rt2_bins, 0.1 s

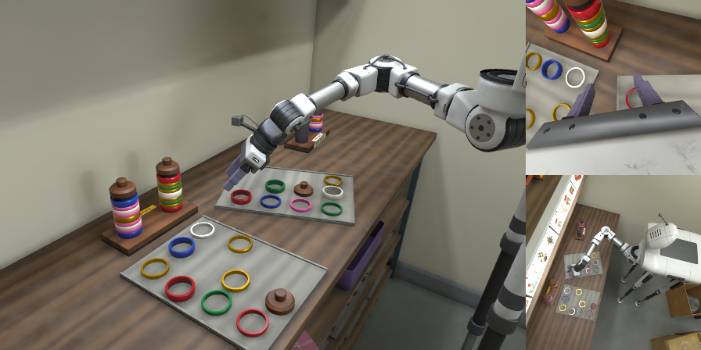R 795 241 100, 52 36 -77, 56 -83 0, 69. Base. Camera 241 943 588, 48 -74 -47, -83 -55 3

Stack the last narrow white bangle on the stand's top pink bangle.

0 126 147 123 128 128 128 95 128 128 128
